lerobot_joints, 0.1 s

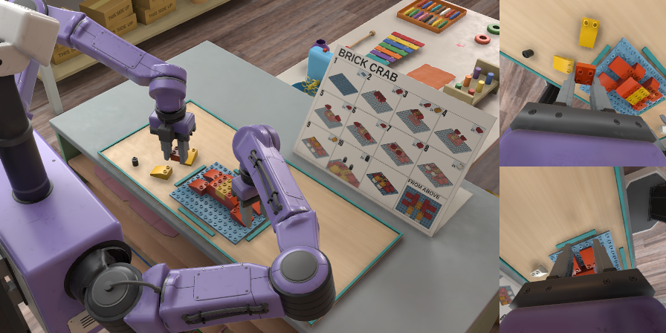R joints 107 46 81 114 -45 -106 18, 445 -141 64, 1 0 -100, -99 14 -1, 38. L joints 136 36 55 118 97 85 72, 412 116 88, 0 1 -100, 53 -85 -1, 30. Torso joints 604. Base. Camera -111 -772 1004, 47 55 -68, 76 -65 0
{"right_j1.pos": 106.7, "right_j2.pos": 46.5, "right_j3.pos": 80.7, "right_j4.pos": 114.1, "right_j5.pos": -44.9, "right_j6.pos": -106.4, "right_j7.pos": 18.1, "right_grip.pos": 41, "left_j1.pos": 136.4, "left_j2.pos": 35.7, "left_j3.pos": 55.1, "left_j4.pos": 117.9, "left_j5.pos": 96.6, "left_j6.pos": 85.3, "left_j7.pos": 72.5, "left_grip.pos": 32, "t1.pos": 604.3, "forward.pos": 0.0, "left.pos": 0.0, "turn_left.pos": 0.0}

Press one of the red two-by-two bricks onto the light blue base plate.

{"right_j1.pos": 110.3, "right_j2.pos": 58.7, "right_j3.pos": 75.9, "right_j4.pos": 116.6, "right_j5.pos": -45.1, "right_j6.pos": -107.5, "right_j7.pos": 29.2, "right_grip.pos": 41, "left_j1.pos": 131.4, "left_j2.pos": 24.1, "left_j3.pos": 62.4, "left_j4.pos": 112.2, "left_j5.pos": 99.1, "left_j6.pos": 83.6, "left_j7.pos": 63.4, "left_grip.pos": 0, "t1.pos": 604.0, "forward.pos": 0.0, "left.pos": 0.0, "turn_left.pos": 0.0}
